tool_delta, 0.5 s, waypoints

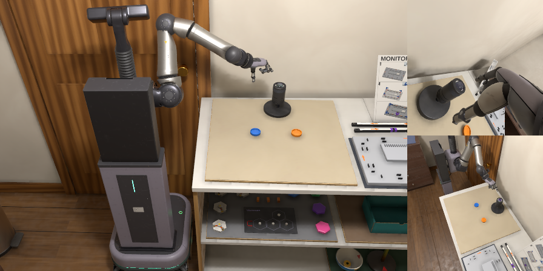R 227 947 1525, 30 95 10, 89 -31 34, 54, tips 12 -6 104, 13 85 105, 6 37 62, -8 34 55. Base. Camera 1174, -2 64 76, 100 3 0

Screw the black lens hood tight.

done
